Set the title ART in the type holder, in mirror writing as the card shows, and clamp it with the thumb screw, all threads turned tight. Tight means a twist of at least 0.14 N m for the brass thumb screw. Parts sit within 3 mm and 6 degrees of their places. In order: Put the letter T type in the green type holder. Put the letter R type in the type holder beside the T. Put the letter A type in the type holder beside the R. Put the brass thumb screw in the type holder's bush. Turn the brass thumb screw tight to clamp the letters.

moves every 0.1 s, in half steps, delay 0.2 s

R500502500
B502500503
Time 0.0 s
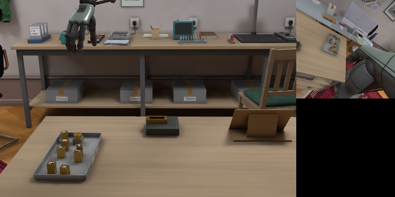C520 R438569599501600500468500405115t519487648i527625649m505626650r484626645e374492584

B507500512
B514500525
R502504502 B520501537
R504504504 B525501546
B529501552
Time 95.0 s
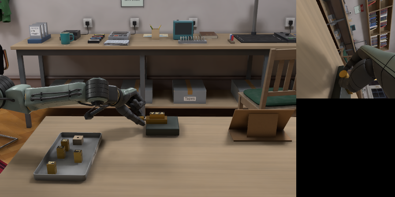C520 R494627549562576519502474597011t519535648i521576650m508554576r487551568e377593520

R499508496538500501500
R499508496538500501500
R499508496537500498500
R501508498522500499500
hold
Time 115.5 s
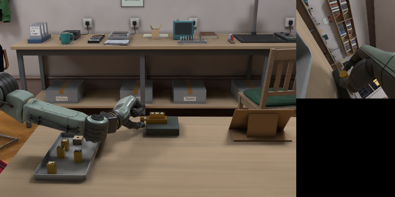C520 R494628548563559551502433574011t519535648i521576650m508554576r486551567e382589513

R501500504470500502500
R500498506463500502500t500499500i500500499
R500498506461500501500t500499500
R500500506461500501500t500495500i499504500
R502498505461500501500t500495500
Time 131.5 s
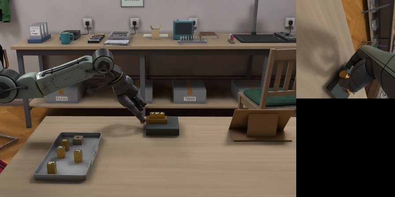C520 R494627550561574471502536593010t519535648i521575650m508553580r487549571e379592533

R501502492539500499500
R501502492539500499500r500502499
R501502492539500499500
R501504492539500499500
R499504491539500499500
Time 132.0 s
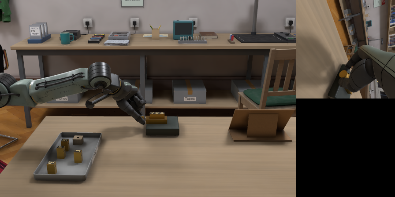C520 R494627549561579499502499600011t519535648i521576650m508554576r487551568e378593525

R501504492539500499500
R500506494539500499500
R500506494539500499500
R500506494539498499500
R500508494539498499500
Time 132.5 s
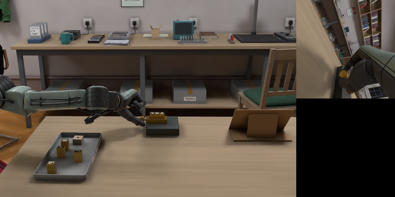C520 R494627549562574527502463593011t519535648i521576650m508554576r487552568e377593519

R500508494539500499500
R499508496534500500500
R501506496522500499500
hold
R500504500
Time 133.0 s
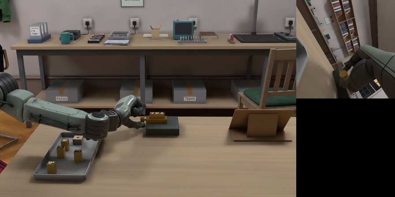C520 R494628548562559551501434575011t519535648i521576650m508554576r487552568e382589514

hold
Rt502512497i502487496
Rt501504499i501495499
R500502500496500501500t500499500i500501500
R501502503483500500500
R500500506470500502500t500499500
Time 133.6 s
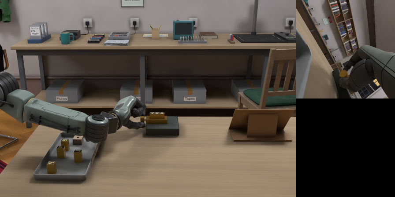C520 R494628548562559551501433575012t519534648i521577651m508554576r487552568e382589513

R500498506463500502500t500499500i500500499
R501498504461500501500t500497500i500502500
R501500504461500501500t500494500i499506500m500499503r500499503
R502498505462500499500t500496500i499505500m500497505r500499506
R501498509464500500500t500499500i499503500m500499509r500499506
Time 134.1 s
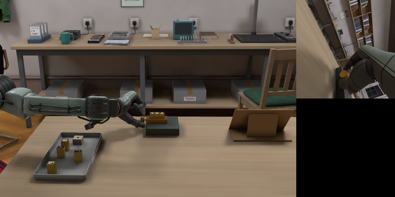C520 R494628549562572531502459591016t519531649i521579650m508554576r487552568e378592517

R499500508463500502500i500500499m500501506r500499506
R500502506461500501500t500501500i500499500m500500504r500498505
R500502506461500501500i500499500m500500503r500498504
R500502506463500502500r500499503
R502502507463500502500m500500503
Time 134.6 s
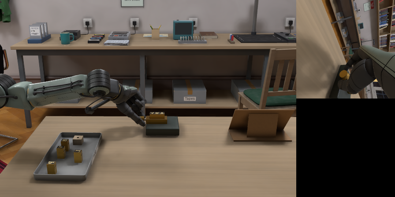C520 R494627549562579503502494600020t519529649i520583650m508552585r487549578e377593523

R501502509461500501500m500501503
R499502508461500501500
R500504506463500502500
R500504506464500500500
R500504506462500499500
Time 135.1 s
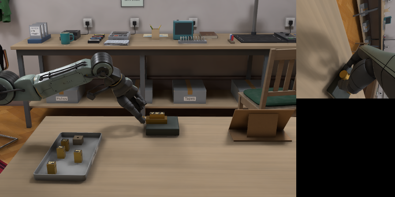C520 R494628550561575475501530595020t519529649i520583650m508552589r487548580e379592530

R500504506461500501500
R502506507463502502500
R500508506463502502500
R500506506461500501500
R500504506464500500500
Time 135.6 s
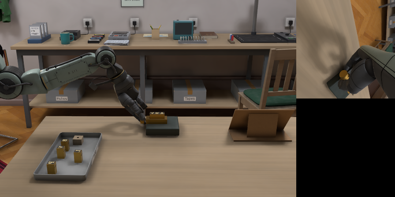C520 R494628550560562450502562579020t519529649i520583650m508553590r487548580e381590539

R499504504478500501500
hold
hold
hold
Rt500503500i500496500
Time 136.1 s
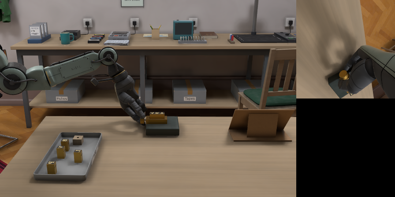C520 R494628551560551438501577564020t519529649i520583650m508553590r487548580e382588545

Rt500505500i501494500
Ri501494500
R501502498503500499500t500504500i501494500
R501502498506500500500t500501500i500499500
R501502498508500501500t500505499i500493498m500500499r500500499
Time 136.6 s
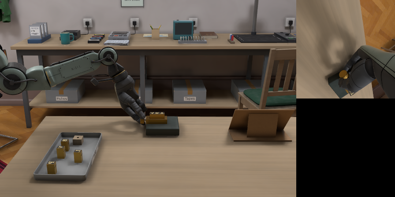C520 R494628551560551439501576565013t520533649i521578651m508553590r487548580e382588545

R501500498513500500500t501512497i502487496m500499496r500500496
R499500496520500499500t502517495i503482494
R499498496529500498500m500500496r500500496
R499498496536500500500t502517495i503482494m500500496r500500497
R500498494538500501500m500500496r500500497
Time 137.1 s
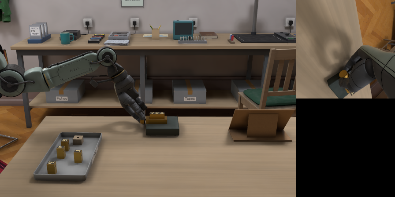C520 R494628550560559446502567574010t519535648i521576650m508552586r487548576e381589542

R498498493539500499500m500500496r500500497
R498500493539500499500i502482494m500500496r500501497
R498500493539498499500
R498500493539498499500m500500497r500501497
R500502494539500499500
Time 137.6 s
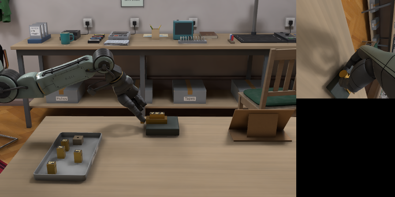C520 R494627550561575473502533595010t519535648i521576650m508552579r487549571e379592532

R500502494539500499500m500501498r500501498
R498502493539500499500
R499502491540500500500m500501499r500502499
R499504491540500500500
R500504494539500499500
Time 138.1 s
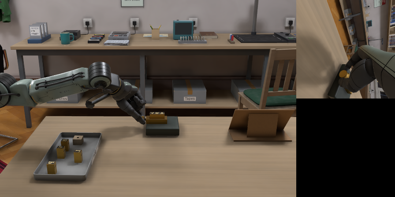C520 R494627549561579499502500600010t519535648i521576650m508553577r487551568e378593525

R500504494539500499500
R500504494539500499500
R500506494539500499500
R498506493539498499500
R499506496537498498500
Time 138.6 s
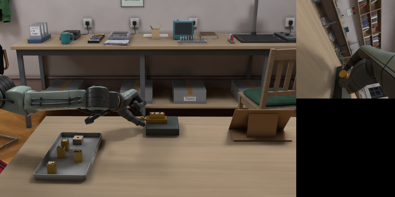C520 R494627549562572530502460591011t519535648i521576650m508554576r487552568e378592518

R499508496539500499500
R499508496537500498500
R499506497522500499500
R500504500
hold
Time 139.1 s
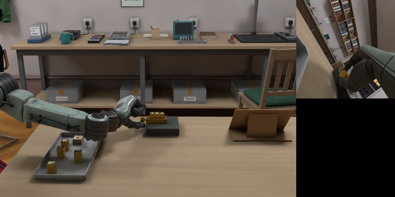C520 R494628548563559551501433575010t519535648i521576650m508554576r487552568e382589514

hold
Rt502509498i501491498
R500502500496500501500t501500500i500499500
R499502502483500500500t500499500i500501500
R500500506470500500500
R500498506463500502500t500499500i500500499
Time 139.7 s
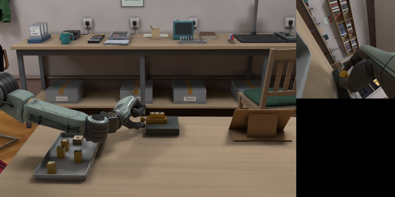C520 R494628548563559551502434575012t519535648i521577650m508554576r487552568e382589514

R502498505461500501500i500501500
R502498505461500501500t500497500i500504500
R501498504461500501500t500496500
R500500506463500502500t500497500m500500501r500499501
R500502506464500500500t500499500m500499503r500499503
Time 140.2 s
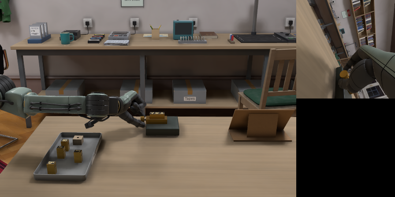C520 R494628549562573528502462593015t519532648i521580650m508554576r487552568e378592518

R499500508462500499500i499501500m500499507r500498506
R499500508461500501500m500500507r500499506
R502502507463500502500m500500507r500499506
R502502507463500502500m500500506r500499505
R500504506461500501500m500499504r500499504
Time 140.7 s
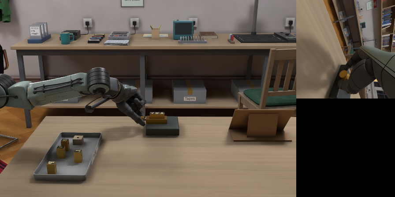C520 R494627549562579501502498600019t519529648i520583650m508553583r487550573e377593524

R500502506461500501500m500500503r500499503
R499504508463500502500
R501504509463500502500
R502504507461500501500
R500504506461500501500
